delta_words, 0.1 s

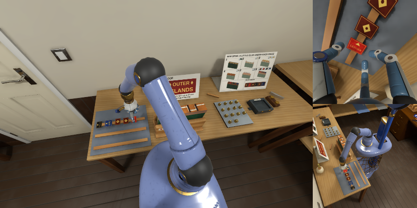R -165 740 456, 1 100 -1, -17 1 99, 50, tips 0 -62 147, 16 10 147, -16 9 147. Base. Head -10 54. Camera 1596, 0 81 59, 100 0 0

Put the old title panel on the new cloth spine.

R down 5 away 1 tipaway 0 close 1t500500500i500500500m500500500 B500500500
